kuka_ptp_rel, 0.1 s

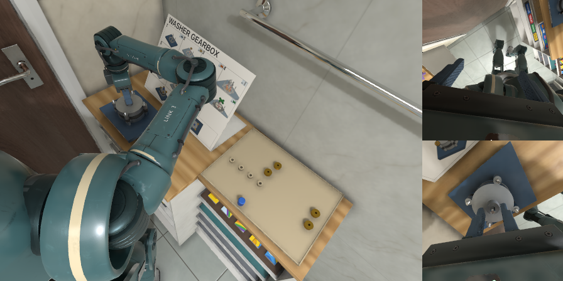R joints 93 26 -98 83 -87 84 -54, 520 -109 103, 1 0 -100, -94 -35 -1, 32. L joints 167 54 -110 110 -33 115 -119, 241 243 453, 0 0 -100, 0 -100 0, 110. Torso joints 372. Base. Camera -56 -344 679, 57 -7 -82, -2 -100 8

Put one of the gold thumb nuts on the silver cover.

R: PTP_REL {A1 0.91, A2 3.34, A3 0.29, A4 3.63, A5 0.34, A6 0.70, A7 0.28}
R: GRIP(37.4)
L: PTP_REL {A1 0.00, A2 -0.13, A3 0.02, A4 -0.04, A5 0.05, A6 -0.04, A7 0.04}
